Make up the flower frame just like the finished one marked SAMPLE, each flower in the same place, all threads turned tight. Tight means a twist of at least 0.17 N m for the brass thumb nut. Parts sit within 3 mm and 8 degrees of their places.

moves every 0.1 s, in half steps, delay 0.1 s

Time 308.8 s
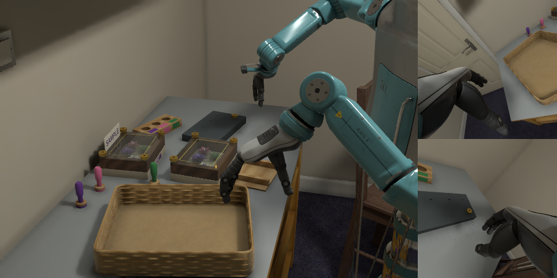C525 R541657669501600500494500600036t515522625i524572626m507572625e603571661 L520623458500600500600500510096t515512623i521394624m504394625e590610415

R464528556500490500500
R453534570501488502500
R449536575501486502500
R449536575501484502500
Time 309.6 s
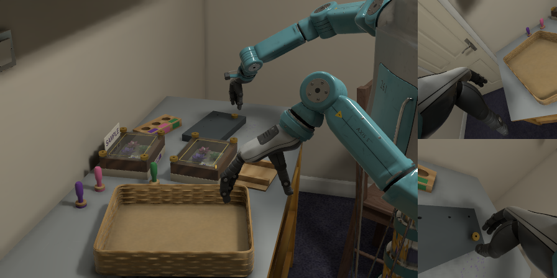C525 R523671696501600500475501597036t515522625i524572626m507572625e592586657 L520623458500600500600500510096t515512623i521394624m504394625e590610415

R492516510
R498506504
hold
hold
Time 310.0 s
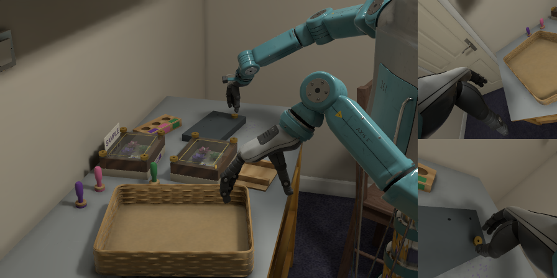C525 R521674698500600500474500597036t515522625i524572626m507572625e589590654 L520623458500600500600500510096t515512623i521394624m504394625e590610415

R501512502
R504524502
R504528502500498500500
R501526502
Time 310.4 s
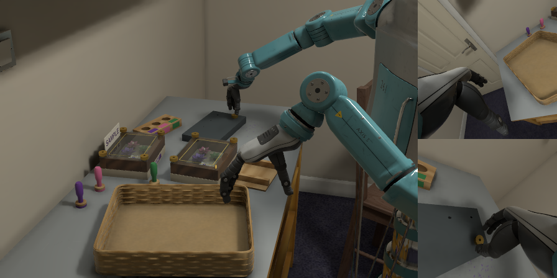C525 R522677698500600500474500597036t515522625i524572626m507572625e588592654 L520623458500600500600500510096t515512623i521394624m504394625e590610415

R500522500
R499520498
R500512500
hold
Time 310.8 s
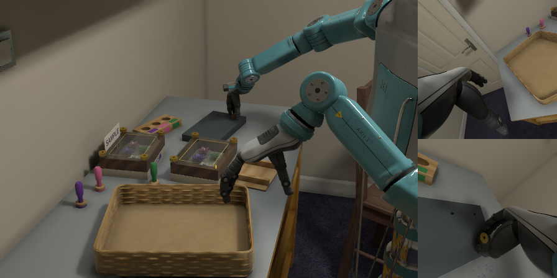C525 R522682698500600500473500596036t515522625i524572626m507572625e587595652 L520623458500600500600500510096t515512623i521394624m504394625e590610415

hold
Rt500504500i500496500m500498500
Rt500506500i500494500m500495500
Rt500506500i500494500
Rt500505500i500494500m500495500
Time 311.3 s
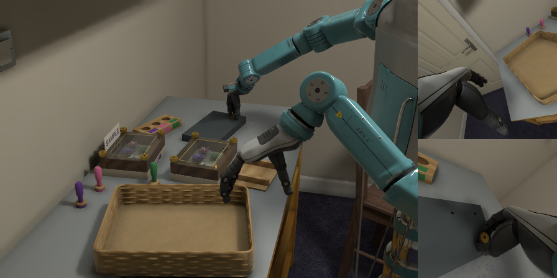C525 R522682698500600500473500596028t515526625i524568626m507569625e587595651 L520623458500600500600500510096t515512623i521394624m504394625e590610415

Rt500505500i500494500m500495500
Rt500505500i500494500m500495500
Rt500500499i500498499m500495500
Rt500505498i499496498m500498499
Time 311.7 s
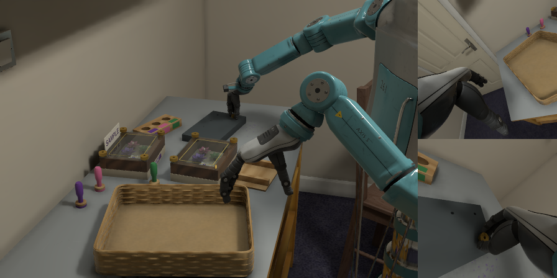C525 R522682698500600500473500596020t515529625i524563626m507564626e587595651 L520623458500600500600500510096t515512623i521394624m504394625e590610415

Rt501514496i499493498m500495498
Rt502523493i498490497m499493496
Rt502523493i498489497m499491496
Ri498489496m499490495
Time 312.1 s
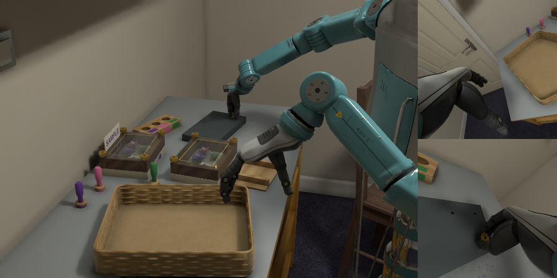C525 R522682698500600500473500596016t516532624i524561625m506564625e587595651 L520623458500600500600500510096t515512623i521394624m504394625e590610415

Rm500489496
Rm500488495
hold
R500496500
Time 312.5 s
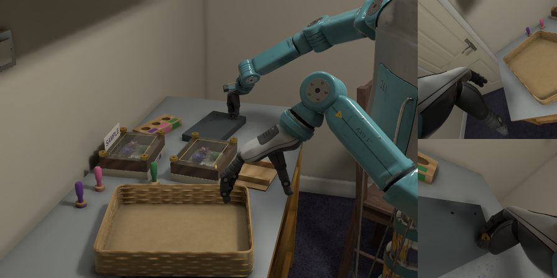C525 R522682698500600500473500596015t516532624i524559625m506564625e587595651 L520623458500600500600500510096t515512623i521394624m504394625e590610415

R500476500
R501454497
R498444480501496502500
R493448457500488500500
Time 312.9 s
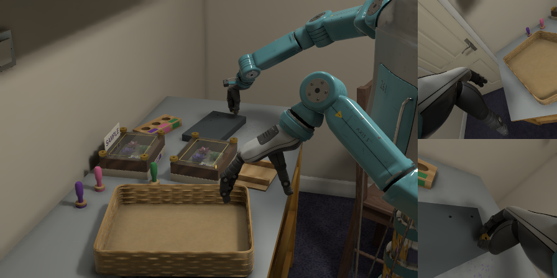C525 R522676698500600500473500596015t516532624i524559625m506564625e589592654 L520623458500600500600500510096t515512623i521394624m504394625e590610415

R488464428500476500500i498492497
R483480405500466500500
R483486394497462499500
R484486391497462499500
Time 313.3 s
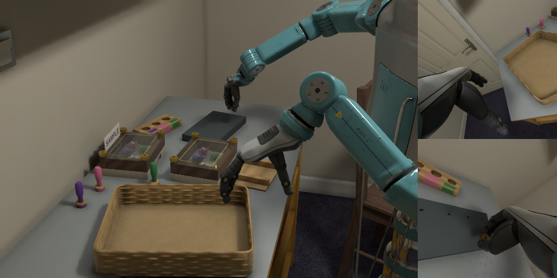C525 R519669681499600501455499589015t516532624i523559625m506564625e594585657 L520623458500600500600500510096t515512623i521394624m504394625e590610415

R482486387500460500500
R482488387500460500500
R482488387497462499500
R482486387497462499500t500520492e485504495
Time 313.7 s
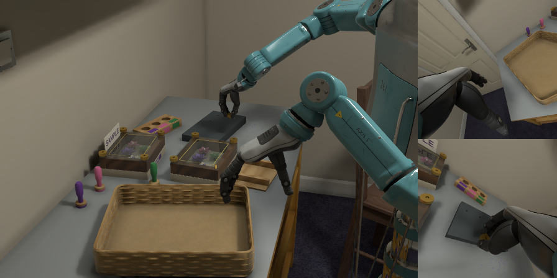C525 R515665654499600500429499570015t516532624i523559625m506564625e594583658 L520623458500600500600500510096t515512623i521394624m504394625e590610415

R482488387500462500500
R482490387500462500500
R484496386499460498500
R482498387499460498500
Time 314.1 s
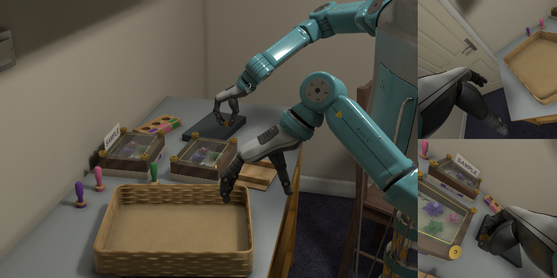C525 R511663630500600500412500547015t515532624i523559625m506564625e590587656 L520623458500600500600500510096t515512623i521394624m504394625e590610415

R482500387498462501500
R481500386498462501500
R481500386500462500500e457526470
R482500387500462500500e455526466
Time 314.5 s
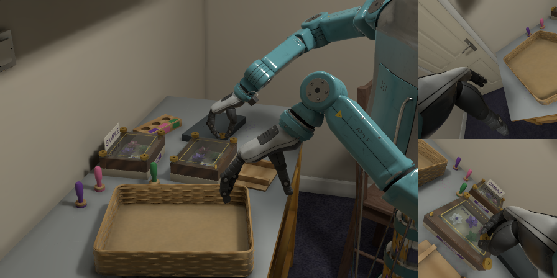C525 R507663609500600500403500524015t515532624i523559625m506564625e585593652 L520623458500600500600500510096t515512623i521394624m504394625e590610415

R483500394500460500500t501520493i499493498
R486500401499462498500
R488502421498472501500
R492504444498484501500
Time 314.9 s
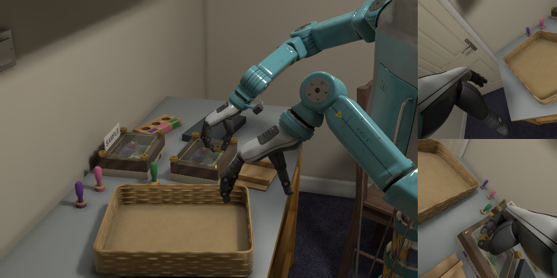C525 R504663587500600500400500497015t515532624i524559625m506564625e575598644 L520623458500600500600500510096t515512623i521394624m504394625e590610415

R497504472
R498500492500498500500
R500500500
hold
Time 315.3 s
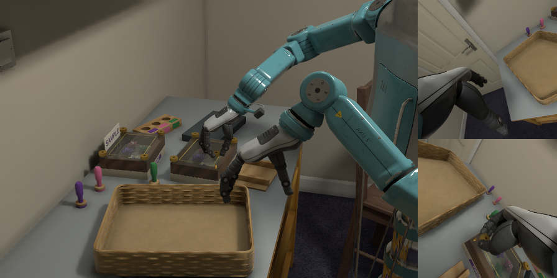C525 R503664582500600500400500492015t515532624i524559625m506564625e572601640 L520623458500600500600500510096t515512623i521394624m504394625e590610415

hold
R499504498
R498508497
R499510494
R500510496
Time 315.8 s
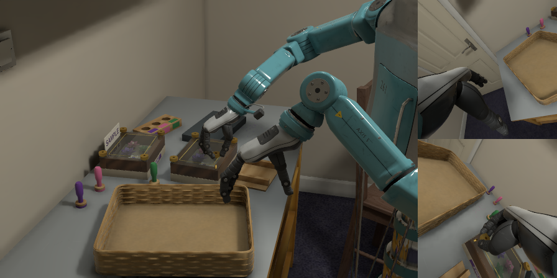C525 R503665581500600500400500492015t515532624i524559625m506564625e572601640 L520623458500600500600500510096t515512623i521394624m504394625e590610415

R500510496
R500512496
R500512496t500519493m500487494
R498510497
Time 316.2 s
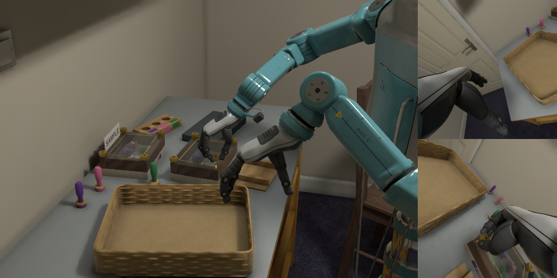C525 R503667580500600500400500492015t515532624i524559625m506564625e572603639 L520623458500600500600500510096t515512623i521394624m504394625e590610415

R499510498
R500512500
R500512500
R500510500
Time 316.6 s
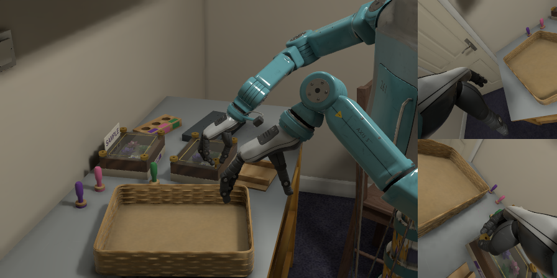C525 R503670580500600500400500492015t515532624i524559625m507564625e572604638 L520623458500600500600500510096t515512623i521394624m504394625e590610415

R500510500
R500510500
R500508500
hold
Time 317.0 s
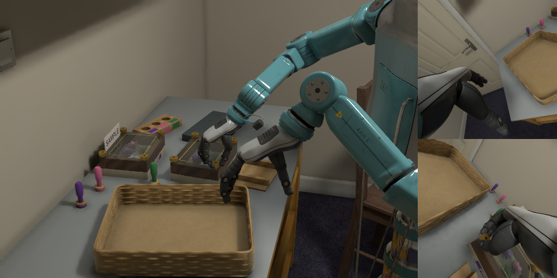C525 R503671580499600500400499492015t515532624i524559625m507564625e572605637 L520623458500600500600500510096t515512623i521394624m504394625e590610415

hold
R500504500499544498500e488518477
R498504501499590498500t501518494i499495498m499489495
R497504502500612500500
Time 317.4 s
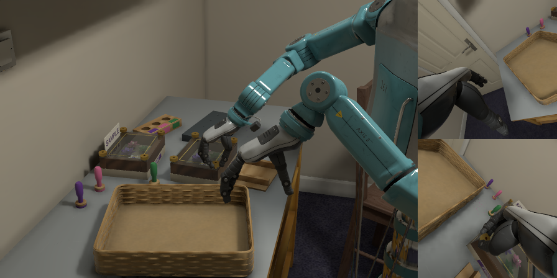C525 R502672579500600499401500513015t514532624i524558625m507564624e571606636 L520623458500600500600500510096t515512623i521394624m504394625e590610415

R497504502502616499500e467546408
R498504504502616499500t501519494
R498504504502614499500t501520493i499494498m500488495
R499504503502614499500
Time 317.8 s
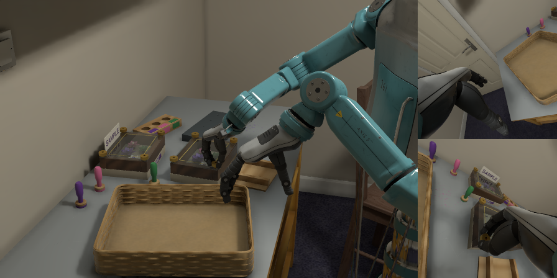C525 R501672580499600499451501587015t514531624i524558624m506564624e563617613 L520623458500600500599500510096t515512623i521394624m504394625e590610415

R500504504502614499500t502521493e465502398
R502506503502612499500e450468420
R502504503502606499500t502517495i499496499m499490497e446448437
R502502503502572499500t500506499i499498500m500496499
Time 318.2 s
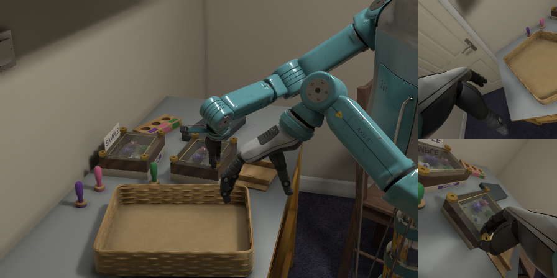C525 R501672581499600500520500598015t514532624i524558624m506564624e556615598 L520624458500600500600500510096t515512623i521394624m504394625e590610415

R503504501500524500500t500499500i500501500m501500500
R503504501500464500500t500499500m500501500e508502533
R503502498500416500500t500498500i500502500m500502500
R506500499500392500500t499498500i500502500m500502500
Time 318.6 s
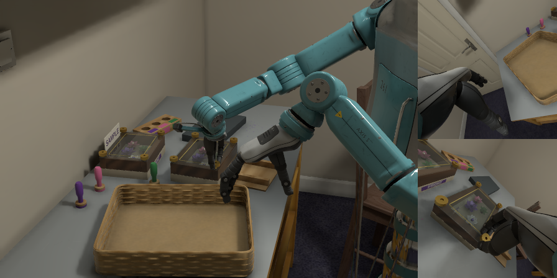C525 R501672581499600500521500598019t515529624i524560625m507566625e553611596 L520623458500600500600500510096t515512623i521394624m504394625e590610415

R506500499499386498500t499497500i500504500m500504500
R504500500499386498500t499497499i500503499m500502499e525476597
R504498500500388500500m500500499
R503498501500388500500t500499500m500498500
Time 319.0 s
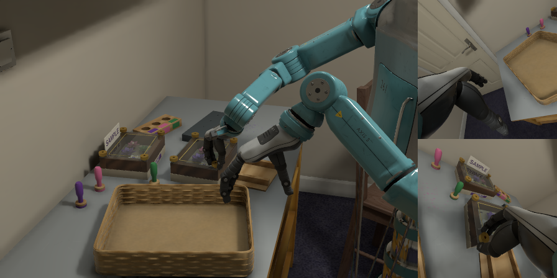C525 R502672581500600500442500581026t514526624i524564625m507569624e558610615 L520623458500600500600500510096t515512623i521394624m504394625e590610415

R503500501499388498500t501502501i500503501m500500502e534456589
R500500500497388499500t501504501i499503501m500498501
R498498501497392499500t501505501m500496501
R498496501498428501500t501505500m500495500
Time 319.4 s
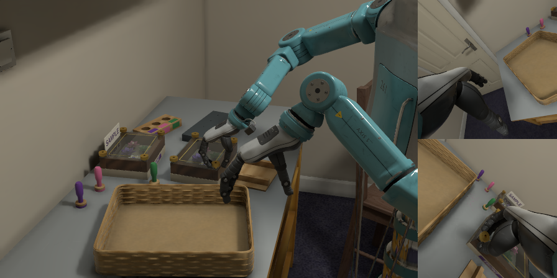C525 R503672581501600501400501503024t515528625i524568625m507567625e567599637 L520623458500600500600500510096t515512623i521394624m504394625e590610415

R497496502497476502500t500502500i500499500m500499500
R497500499497538499500t501507497i500495499m500497498e490510483
R498500497499586498500t501514495i499492498m499494497
R498498497500610500500t501511496i499494498m499495497
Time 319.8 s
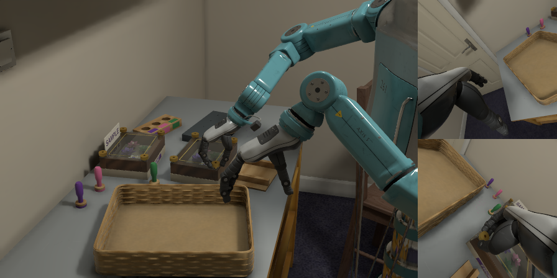C525 R503672581501600499402501520018t515532624i524566625m506565625e566601634 L520623458500600500600500510096t515512623i521394624m504394625e590610415

R497498499501616502500t502511496m500494497e463546417
R496498500501616502500t503513496i499494498m500493497
R497498499503616501500t503516495i499493498m500493497
R498498501503616501500t503518494i499492498m500492497e467526401
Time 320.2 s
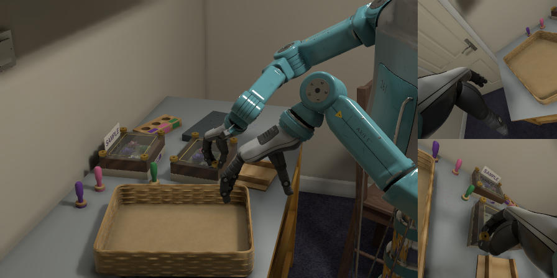C525 R503672580500600499440501580017t515532623i523565624m506564624e560608622 L520623458500600500600500510096t515512623i521394624m504394625e590610415

R498498501503616501500
R497496502503616501500t502518494i499491498m500492497
R499498503502610499500t502515495i499493498m499493498e470486413
R501498502502572499500t501506498i500498499m500497499
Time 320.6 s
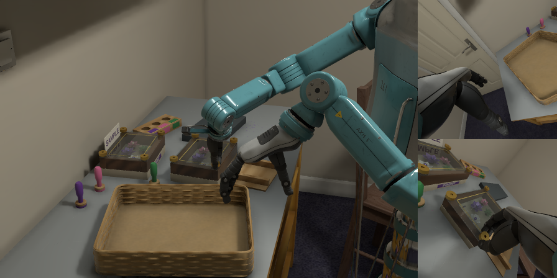C525 R502672580500600499520501598017t515532623i524564625m507564624e554612601 L520623458500600500599500510096t515512623i521394624m504394625e590610415

R501498502502524499500t501500500i500501500m500501500
R501498502500464500500t500499500i500502500m500502500
R501498502499414503500t500499500i500502500m500502500e516502574
R501500502500390500500t500499500i500502500m500502500
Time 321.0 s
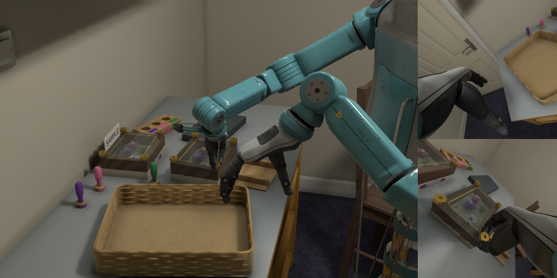C525 R502672580500600500522500598021t515530624i524566625m506566625e552610596 L520623458500600500600500510096t515512623i521394624m504394625e590610415

R503502501502386499500i500501500
R503502501500386500500i500499500
R504502500499386498500t500501499e529468597
R503500501499386498500
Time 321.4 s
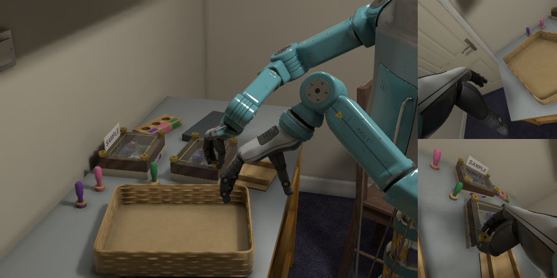C525 R502672580499600500443499582023t515529624i524567625m506567625e557608616 L520623458500600500600500510096t515512623i521394624m504394625e590610415

R500500500499386498500t500501501i500501501m500499501
R500500500497386499500t500497501i500498501m500496501e536452581
R501498502498390501500i500502501
R501498502498426501500t500501500i500499500m500499500
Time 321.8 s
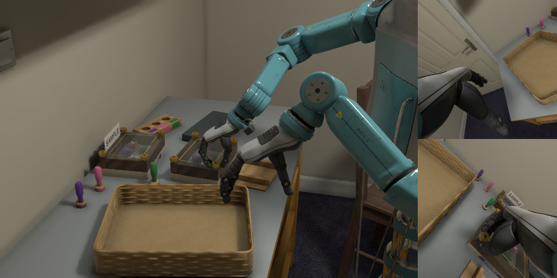C525 R503672581500600500401500513023t515528624i524566626m506565626e564600633 L520624458500600500600500510096t515512623i521394624m504394625e590610415

Rt501510498i499496499m500497498
Rt501518495i499491497m500493496
Rt502522493i499489497m499490496
Rt502519493i499490497
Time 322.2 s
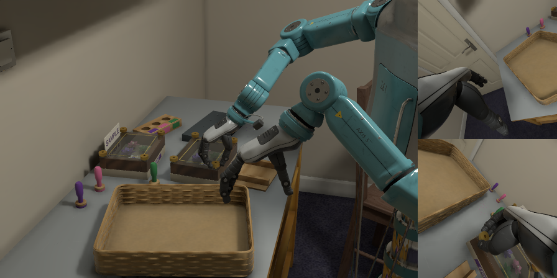C525 R503672581500600500400500491017t515532624i524565625m506564625e567596639 L520623458500600500600500510096t515512623i521394624m504394625e590610415

R499498498t502519493
Ri498490497m500490496
hold
R499498498500520500500
R497496499500564500500
R497496499500598500500e469536444
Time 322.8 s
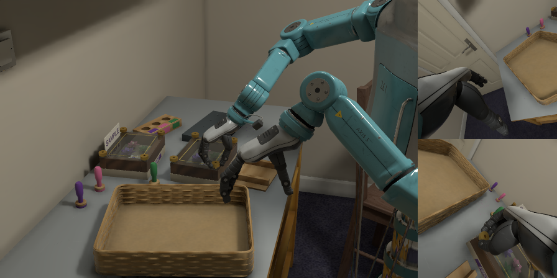C525 R503672581500600500400500497016t515533624i524564625m506564625e567596638 L520623458500600500600500510096t515512623i521394624m504394625e590610415

R497496499500612500500
R496496500501614502500
R498496501503616501500e464536408
R498496501503616501500
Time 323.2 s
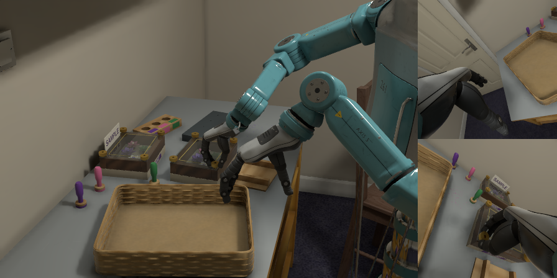C525 R502672580500600498425501566017t515532624i524564625m506563625e560605624 L520623458500600500599500510096t515512623i521394624m504394625e590610415

R498496501503616501500
R499498503502614499500
R499496503502612499500e474500409
R501496502502592499500t502512497i499495499m500495499
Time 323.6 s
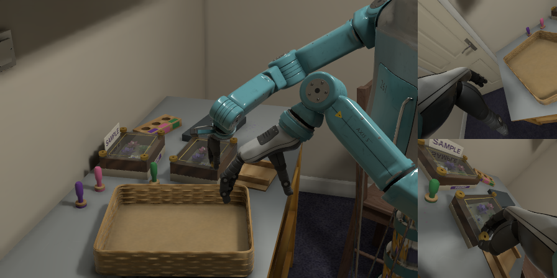C525 R502672580500600499500501600017t515532624i524564625m506563625e554611604 L520624458500600500599500510096t515512623i521394624m504394625e590610415

R501496502503548501500t500501500i500499500m500499500
R501498502501492502500t500499500i500501500m500501500
R499498503500436500500t500499500i500502500m500502500
R500500500500400500500t500499499i500503499m500502499e517498580
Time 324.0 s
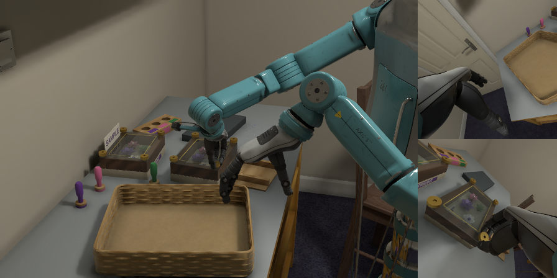C525 R502672580499600500530500595020t514529624i524565625m506564625e553610599 L520623458500600500600500510096t515512623i521394624m504394625e590610415

R503502501500388500500t500499500i500503500m500503500
R503502501499386498500t500498499
R503502501499386498500m500502500e527472596
R503500501500386500500
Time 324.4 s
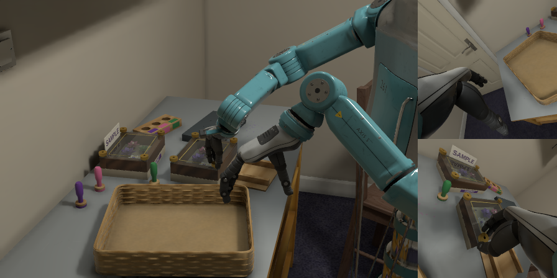C525 R502671581500600500461500592025t515528624i524567625m506567625e556608613 L520623458500600500600500510096t515512623i521394624m504394625e590610415

R503500501500386500500t500499500
R501500502497386499500t501502501i500496500m500496500e537456583
R501500502497386499500
R500500500497408499500i500496500m500496500
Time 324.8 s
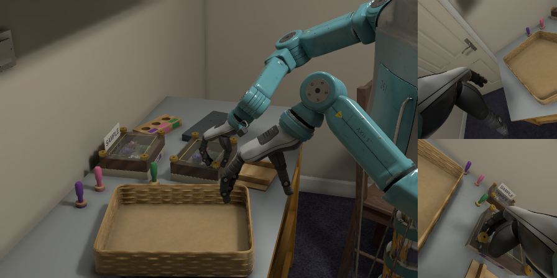C525 R502672581500600501406500533026t515527624i524567625m506567625e563600632 L520623458500600500600500510096t515512623i521394624m504394625e590610415

R500500500498450501500t500504500i500501500m500496500
R499500498498506501500t500501500i500499500m501500500
R499500498499562498500t500507498i499496499m500497499e483522471
R499500498499598498500t501514496i499492498m500494497
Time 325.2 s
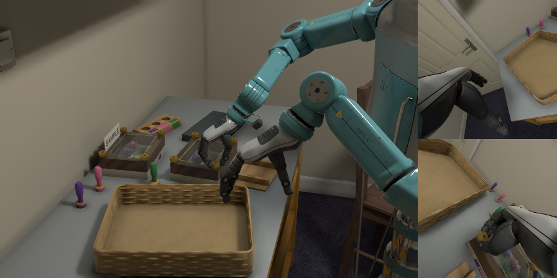C525 R502672581500600500400500496020t515529624i524566625m506564625e567596638 L520623458500600500600500510096t515512623i521394624m504394625e590610415

R499500498500614500500t503520493i498489497m499490496
R499500498501616502500e461542414
R497498499501616502500t504520493i498489497m500491497
R496498498503616501500
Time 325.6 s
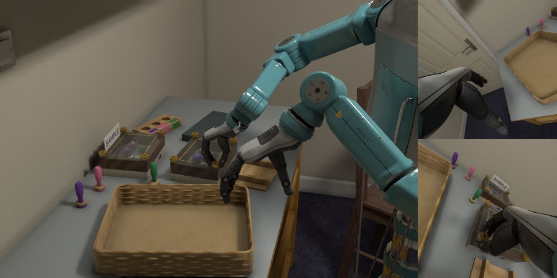C525 R503672581500600499425501566016t514531623i524564625m506561624e560605624 L520623458500600500600500510096t515512623i521394624m504394625e590610415

R497498499503616501500t505520493e471524401
R497498499503616501500
R496498500500616500500
R498500501502594499500t502512497i499494498m500496498
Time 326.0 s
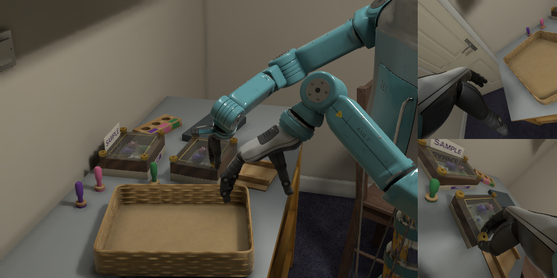C525 R502672580499600499499501600016t514531624i524563625m506561625e554610604 L520623458500600500599500510096t515512623i521394624m504394625e590610415

R501500502502550499500t500501500i500499500m500499500
R501498502501494502500t499499500i500501500m500501500
R501500502501438502500t500499500i500502500m500502500e511502554
R501500502500402500500t500499500i500502500m500503500
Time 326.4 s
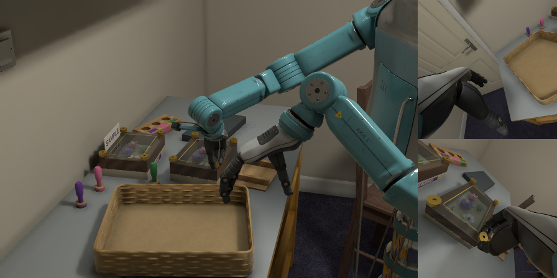C525 R502672580500600500536500593019t514529624i524564626m506562625e552610595 L520624458500600500600500510096t515512623i521394624m504394625e590610415

R501500502499388498500t500498500i500503500m500503500
R503502501500386500500t500497499i500503500m500503500
R503502501500386500500e527472596
R503500501500386500500m500503500
